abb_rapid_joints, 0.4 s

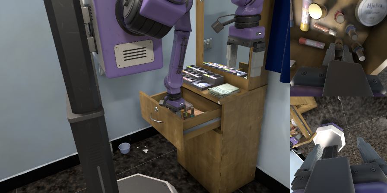R joints 153 47 26 135 -46 -69 77, 366 -214 919, 0 0 -100, 0 -100 0, 94. L joints 94 -19 4 106 10 15 18, 298 147 562, 0 0 -100, 28 -96 0, 22. Torso joints 699. Base. Camera -116 -764 1159, 26 87 -41, 94 -33 -9
T_ROB_R: MoveAbsJ [153.5,46.7,26.0,134.8,-46.5,-69.4,77.0], vmax, fine, tool0;
T_ROB_R: g_MoveTo 94.0;
T_ROB_L: MoveAbsJ [93.8,-18.7,4.5,106.1,10.1,15.3,18.0], vmax, fine, tool0;
T_ROB_L: g_MoveTo 22.0;
Set_torso [699.3];
Set_base [0.0,0.0,0.0];

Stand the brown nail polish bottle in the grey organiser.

T_ROB_L: MoveAbsJ [108.6,-14.0,6.5,116.2,9.4,9.8,17.9], vmax, fine, tool0;
T_ROB_L: g_MoveTo 0.3;
Set_base [-0.1,0.0,0.0];
